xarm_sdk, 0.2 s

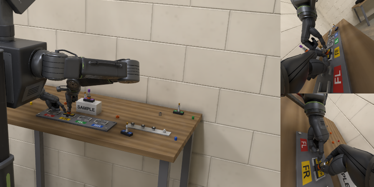R 403 -59 916, 0 0 -100, 74 67 0, 4, tips 13 28 105, 13 52 106, 5 38 59, -8 34 52, -18 34 47. L 390 15 876, 9 -20 -98, -41 88 -22, 0, tips 27 -65 79, 24 -92 101, 5 -34 54, -9 -32 49, -19 -31 46. Base. Camera -1047 -973 1567, 89 33 -31, 37 -93 5
right.set_servo_cartesian([402.6, -59.1, 915.7, -179.9, 0.3, 132.2])
right.set_gripper_position(44)
right.move_thumb(13.0, 27.8, 105.2)
right.move_index(13.4, 51.5, 105.6)
right.move_middle(5.3, 37.7, 58.6)
right.move_ring(-8.4, 34.5, 52.0)
right.move_little(-17.7, 33.7, 47.4)
left.set_servo_cartesian([389.7, 15.5, 876.4, -167.2, -0.2, -154.9])
left.set_gripper_position(0)
left.move_thumb(27.3, -65.2, 79.5)
left.move_index(24.0, -92.1, 101.3)
left.move_middle(4.7, -33.9, 54.0)
left.move_ring(-8.6, -31.6, 49.2)
left.move_little(-18.7, -31.2, 45.5)
base.move(0.0, 0.0, 0.0)

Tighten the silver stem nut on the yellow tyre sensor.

right.set_servo_cartesian([402.7, -58.8, 915.6, -179.9, 0.3, 132.2])
right.set_gripper_position(88)
right.move_thumb(11.4, 25.0, 105.1)
right.move_index(14.1, 55.2, 105.5)
right.move_middle(5.3, 37.6, 57.8)
right.move_ring(-8.5, 34.5, 51.4)
right.move_little(-17.6, 33.7, 47.1)
left.set_servo_cartesian([389.9, 16.6, 873.3, -168.0, -0.1, -154.8])
left.move_thumb(27.2, -65.1, 79.4)
left.move_index(23.2, -84.2, 103.9)
left.move_middle(4.7, -33.3, 54.0)
left.move_ring(-8.7, -31.6, 49.2)
left.move_little(-18.5, -31.3, 45.4)
base.move(0.1, 0.0, 0.0)
